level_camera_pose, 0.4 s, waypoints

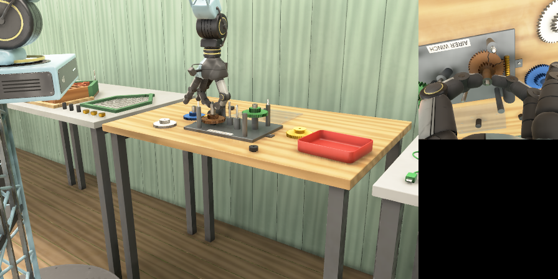R 0 312 1352, -3 100 3, -63 -4 77, 13, tips 0 -21 157, 30 117 163, 0 15 159, -30 119 162. Base. Camera 387, -1 30 95, 100 3 0
R500578588497600503437496577013t500500500i500500500m500500500r500500500 B500500500

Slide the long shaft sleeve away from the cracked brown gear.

R500575588497600503437496577000t500504498i500489507m500494497r500487508
